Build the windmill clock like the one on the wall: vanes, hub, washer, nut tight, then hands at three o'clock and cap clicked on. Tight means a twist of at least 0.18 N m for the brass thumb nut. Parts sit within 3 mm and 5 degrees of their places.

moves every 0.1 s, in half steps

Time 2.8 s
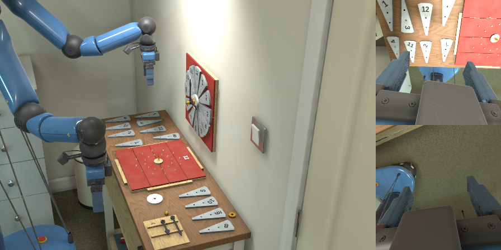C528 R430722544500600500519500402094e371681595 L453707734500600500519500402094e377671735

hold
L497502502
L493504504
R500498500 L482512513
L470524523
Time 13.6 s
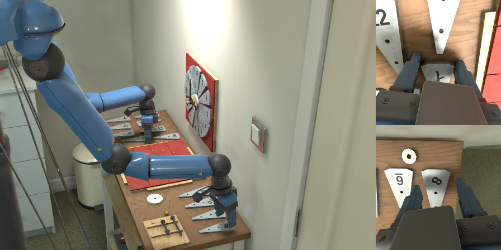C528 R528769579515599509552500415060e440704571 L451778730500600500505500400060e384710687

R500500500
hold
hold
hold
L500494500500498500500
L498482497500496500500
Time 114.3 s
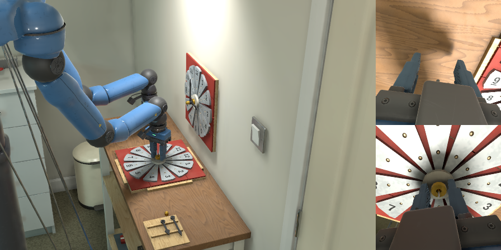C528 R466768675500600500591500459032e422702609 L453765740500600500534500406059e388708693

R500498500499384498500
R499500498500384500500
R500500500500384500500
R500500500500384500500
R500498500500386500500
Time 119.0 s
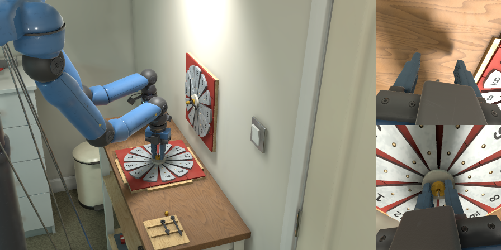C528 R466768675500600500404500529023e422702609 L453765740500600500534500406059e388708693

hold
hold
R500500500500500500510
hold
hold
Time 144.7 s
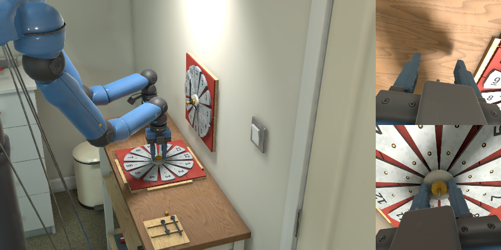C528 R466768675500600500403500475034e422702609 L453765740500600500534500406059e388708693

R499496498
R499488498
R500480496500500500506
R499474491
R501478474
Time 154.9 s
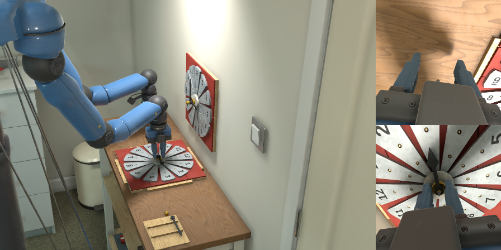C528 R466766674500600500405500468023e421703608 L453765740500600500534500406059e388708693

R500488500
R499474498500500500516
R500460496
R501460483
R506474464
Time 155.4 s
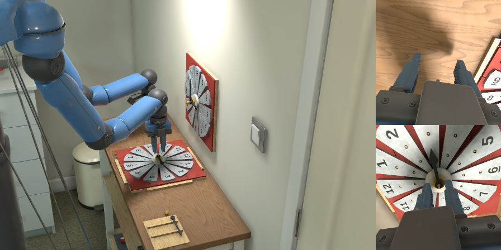C528 R467757671500600500405500468029e421704607 L453765740500600500534500406059e388708693

R513490436
R520498409
R521500392
R521500384
R522500382500498500500
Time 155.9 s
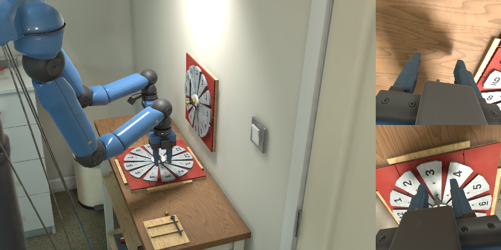C528 R472757644500600501405500468039e416710591 L453765740500600500534500406059e388708693

R522502382
R523502383
R525500382
R525500382
R524500381
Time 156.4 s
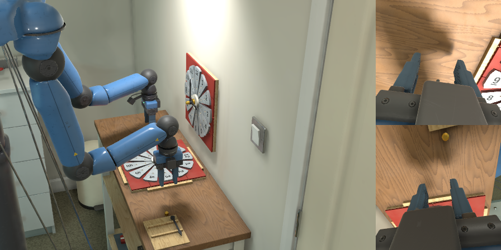C528 R479757612500600501406500467039e409714577 L453765740500600500534500406059e388708693

R524506385
R523514391497498499500
R520526409
R513540436
R508542463
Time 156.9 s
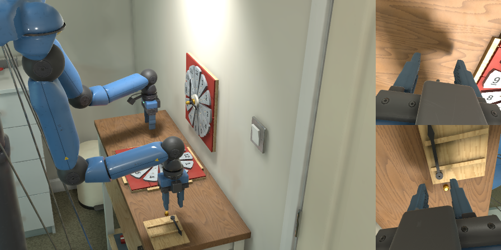C528 R483762589500600501406500466039e406715572 L453765740500600500534500406059e388708693

R505530485
R502514496
R502504499
hold
R500500500
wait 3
R497506502500500500484
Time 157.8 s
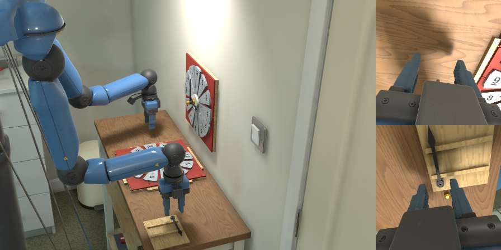C528 R484767586500600500406500466039e406715572 L453765740500600500534500406059e388708693

R495516503
R497528502
R497534499
R498528501
R500518500
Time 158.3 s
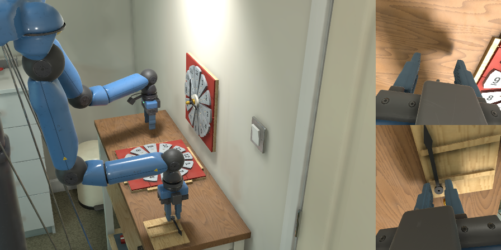C528 R483774587500600500406500466023e405715572 L453765740500600500534500406059e388708693

R500508500
R500502500502500499483
hold
R500502500500500500500
hold
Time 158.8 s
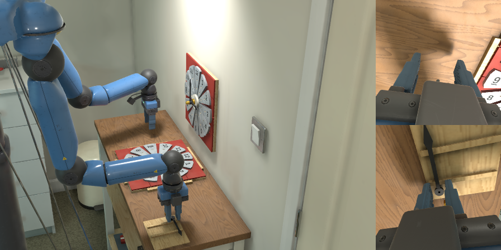C528 R483774587500600500406500466024e405715572 L453765740500600500534500406059e388708693

hold
hold
hold
R500496500
R499486503500498500500
R496462516500492500500
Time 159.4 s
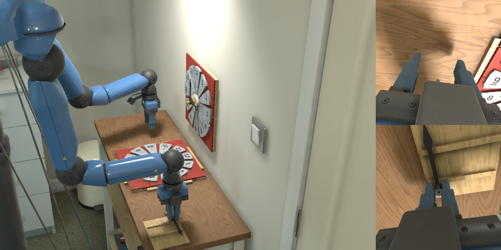C528 R483774587500600500406500466014e405715572 L453765740500600500534500406059e388708693

R493444535500482500500
R487442564500466500500
R483448592500454500500
R482468609500446500500
R480486617501442502500
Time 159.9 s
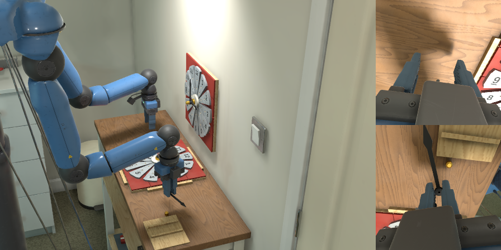C528 R480760607501600500423500436014e407714575 L453765740500600500534500406059e388708693

R479496620501440502500
R480500622501438502500
R478500623501438502500
R477500621502438499500
R477500621502438499500
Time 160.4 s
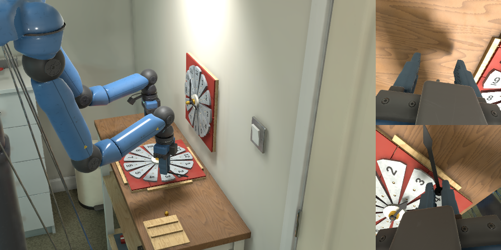C528 R473760640500600499472499404014e415712587 L453765740500600500534500406059e388708693

R480500622503440501500
R481498619501440502500
R481500612500444500500
R484500589502454499500
R487502564503466501500
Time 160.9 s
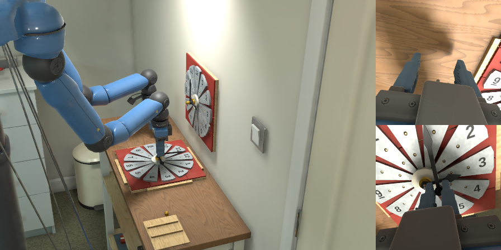C528 R468760671500600499525499403014e421704606 L453765740500600500534500406059e388708693

R494504536503482501500
R498506515500494500500
R499506503500498500500
hold
hold
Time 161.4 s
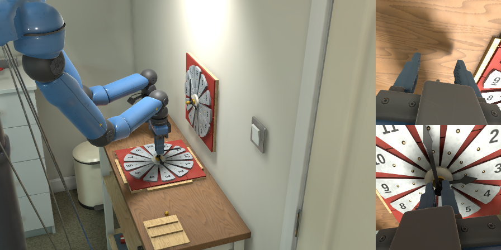C528 R467761676500600500533500406014e422702609 L453765740500600500534500406059e388708693

hold
R500504500
R500506500
R500506500
R500506500
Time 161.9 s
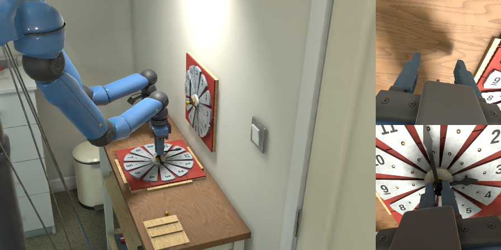C528 R467762676500600500533500406014e422702610 L453765740500600500534500406059e388708693

R500506500
hold
hold
hold
R500502500
R500506500
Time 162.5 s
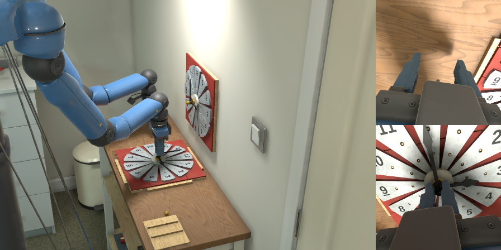C528 R467763676500600500533500406014e422702610 L453765740500600500534500406059e388708693

R500510500
R500512500
R500512500
R500516500
R500520500
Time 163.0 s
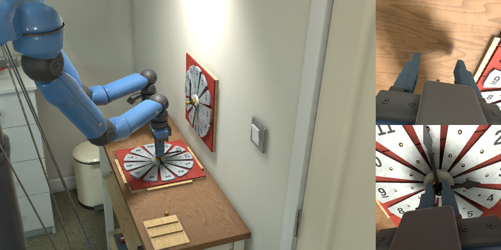C528 R467765676500600500533500406014e423701610 L453765740500600500534500406059e388708693

R499524498
hold
R500522500
R500516500
R500508500
R500502500
R500498500
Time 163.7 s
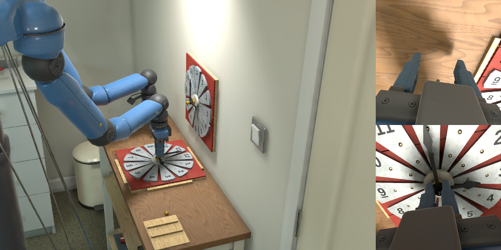C528 R467765676500600500533500406014e422702610 L453765740500600500534500406059e388708693

R500496500
hold
hold
R500496500500500500510
R500496500500500500509
hold
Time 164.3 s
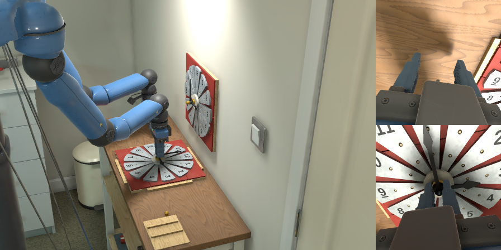C528 R467765676500600500533500406024e422702610 L453765740500600500534500406059e388708693

hold
hold
hold
R500496500
R500486500
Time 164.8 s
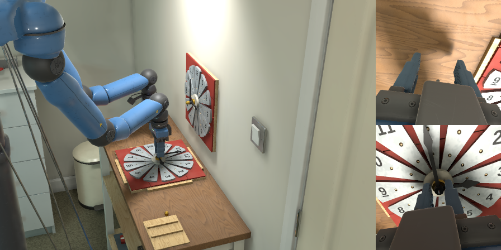C528 R467764676500600500533500406023e422702610 L453765740500600500534500406059e388708693

R501478497500498500516
R499472491500496500500
R501476474500486500500
R504488449500470500500
R509498422500456500500
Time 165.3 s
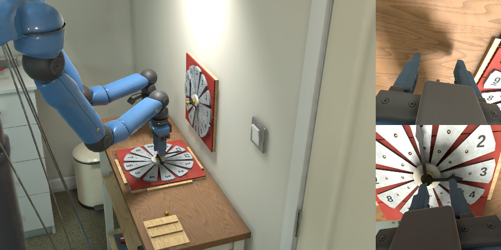C528 R468758668500600500549500413039e421704605 L453765740500600500534500406059e388708693

R513500398500442500500
R514500384499434498500
R512500381499432498500
R513500382498430501500
R515502381498430501500
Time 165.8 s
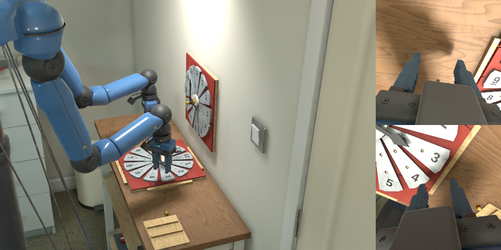C528 R472758636500600501591501459039e413712586 L453765740500600500534500406059e388708693

R515502381499430498500
R515502379499430498500
R514508384497432499500
R514522391497436499500
R512538411497448499500
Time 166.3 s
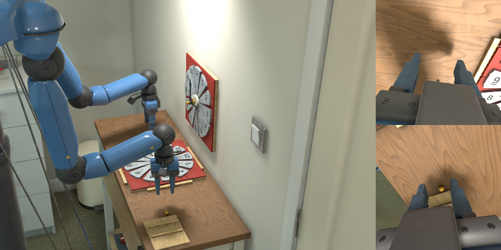C528 R476762605500600501598500521039e404715574 L453765740500600500534500406059e388708693

R508548439499464498500
R504544465499480498500
R502528485497492499500
R502514496
R500504500500500500500
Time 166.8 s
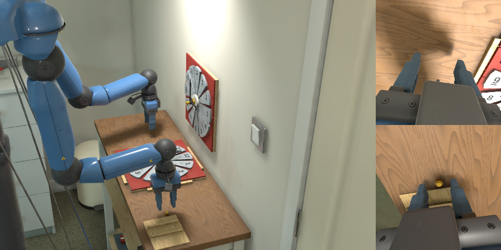C528 R477770598500600500594500534039e401715572 L453765740500600500534500406059e388708693

R500500500
R500500500
hold
hold
R500506500500500500483
R501514502
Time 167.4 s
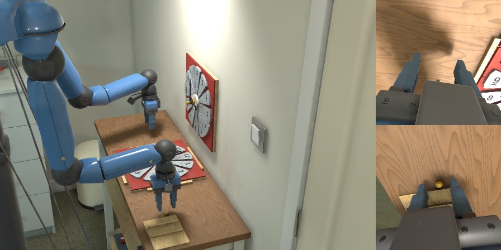C528 R477771598500600500594500534039e401715572 L453765740500600500534500406059e388708693

R501526502
R498534501
R498528501
R500518500
R499510498
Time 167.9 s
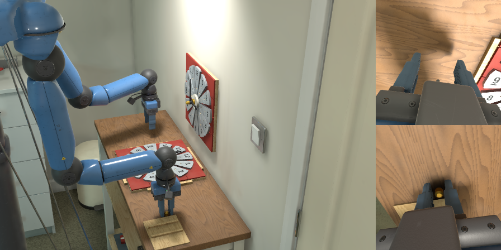C528 R477778598500600500594500534022e401715572 L453765740500600500534500406059e388708693

R500502500500500500483
hold
hold
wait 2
R500496500
R500488500
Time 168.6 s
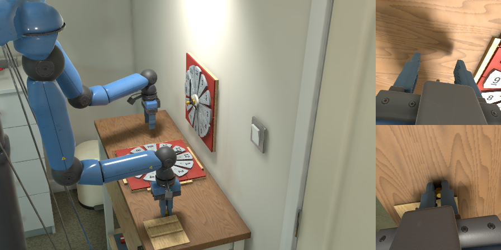C528 R477778598500600500594500534012e401715572 L453765740500600500534500406059e388708693

R501468502
R497448507
R495436526
R492436549500500500500
R491450578
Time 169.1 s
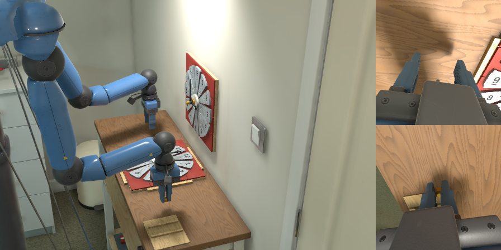C528 R476764604500600500594500534012e403715573 L453765740500600500534500406059e388708693

R487468602
R485484614
R483496620
R483500620
R483500620
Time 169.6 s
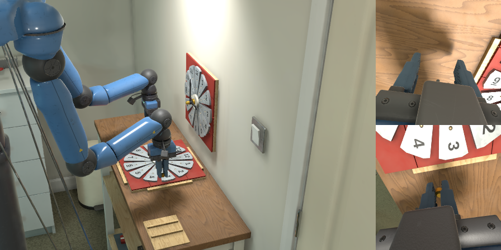C528 R472760635500600499594500534012e411713584 L453765740500600500534500406059e388708693

R483500620
R483500620
R484500617
R484500610
R488500589
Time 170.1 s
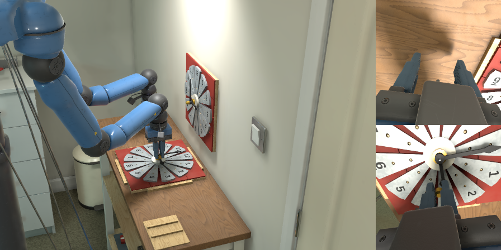C528 R467760667500600499594500534012e420706603 L453765740500600500534500406059e388708693

R492502563
R496506535
R498506513
R499504503
R500502500
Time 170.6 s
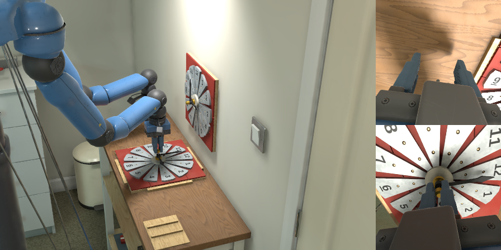C528 R465761676500600500594500534012e421702610 L453765740500600500534500406059e388708693

hold
hold
R500504500
R500506500
R500506500
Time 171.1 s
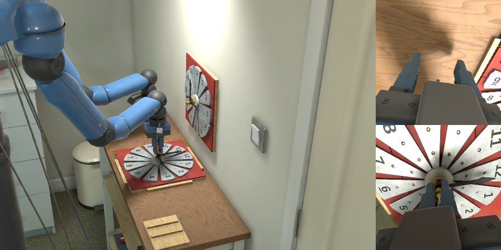C528 R465762677500600500594500534012e422702610 L453765740500600500534500406059e388708693

R500506500
R500504500
R500502500
hold
hold
R500502500
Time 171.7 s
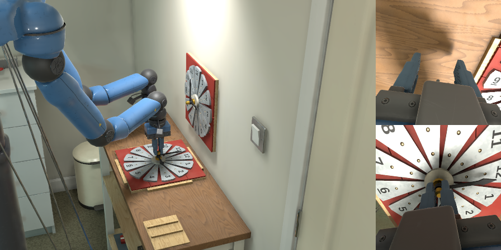C528 R466763677500600500594500534012e422702610 L453765740500600500534500406059e388708693

R500506500
R500510500
R500516500
R500520500
R500522500
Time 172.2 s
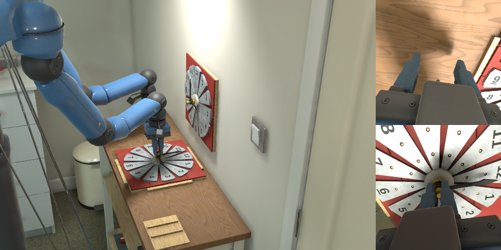C528 R465763677500600500594500534012e422701610 L453765740500600500534500406059e388708693

R500524500
R500522500
R500516500
R500508500
R500502500
R500498500
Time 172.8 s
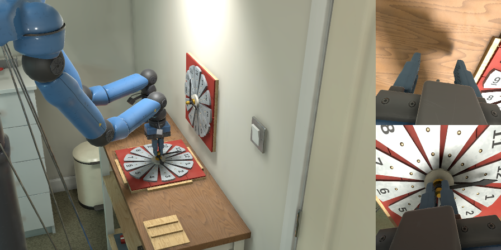C528 R465763677500600500594500534012e422702610 L453765740500600500534500406059e388708693

R500496500
hold
hold
R500496500500500500510
hold
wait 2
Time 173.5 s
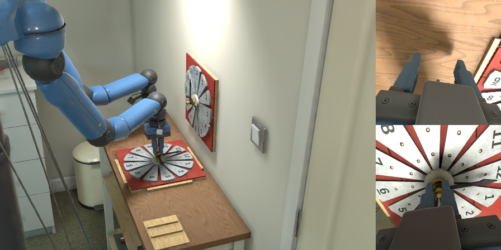C528 R465763677500600500594500534013e421702610 L453765740500600500534500406059e388708693

hold
hold
R499496498
R500488500
R496474498500500500540
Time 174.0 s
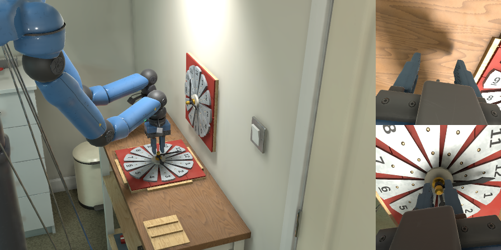C528 R466761677500600500594500534022e422702610 L453765740500600500534500406059e388708693

R491456494500500500540
R477454481500500500540
R456464466500500500540
R437480449500500500540
R419492435498500501537
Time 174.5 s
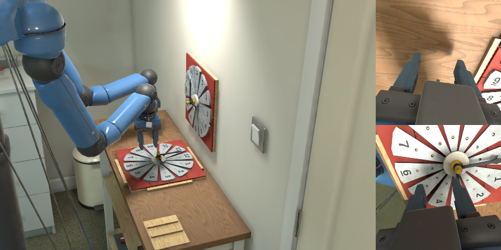C528 R454752668501600501594499534054e415707602 L453765740500600500534500406059e388708693

R410500428
R410502428
R422502437
R441504452
R460508468
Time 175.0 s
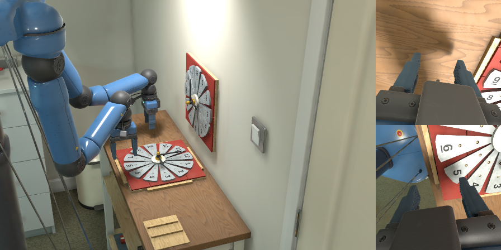C528 R434752651501600500594499534069e402714583 L453765740500600500534500406059e388708693

R482510485
R495508496
hold
R499500498
hold
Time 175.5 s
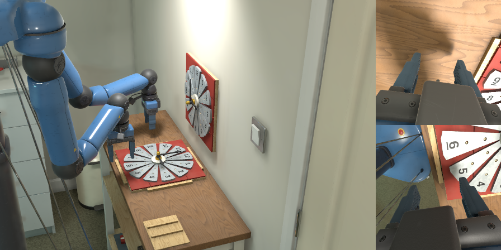C528 R433753650500600500594500534069e400715580 L453765740500600500534500406059e388708693

hold
hold
hold
hold
hold
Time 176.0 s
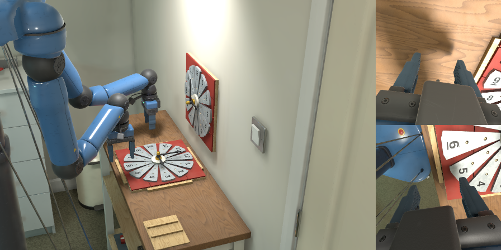C528 R433753650500600500594500534069e400715580 L453765740500600500534500406059e388708693

done
